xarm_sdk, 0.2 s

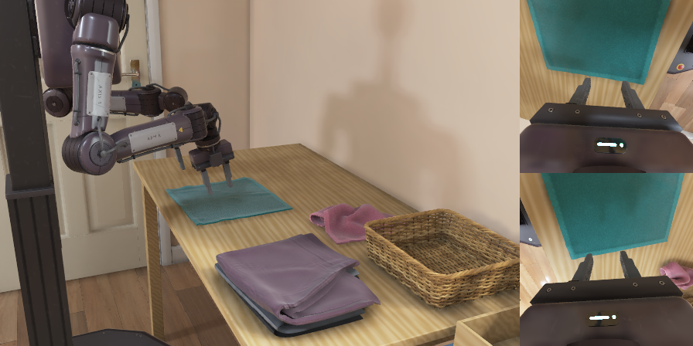R 369 -116 96, 22 0 -98, 98 1 22, 50. L 363 125 96, 22 1 -98, -98 -2 -22, 57. Base. Camera -92 -1454 623, 38 87 -33, 92 -40 1
right.set_servo_cartesian([368.9, -116.1, 96.3, 167.3, 0.0, 90.9])
right.set_gripper_position(385)
left.set_servo_cartesian([362.5, 124.5, 96.0, -167.4, 0.2, -88.8])
left.set_gripper_position(441)
base.move(0.0, 0.0, 0.0)

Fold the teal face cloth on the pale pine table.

right.set_servo_cartesian([398.4, -114.0, 84.7, 172.4, -0.1, 91.9])
right.set_gripper_position(462)
left.set_servo_cartesian([390.1, 125.7, 84.3, -172.5, 0.3, -88.3])
left.set_gripper_position(464)
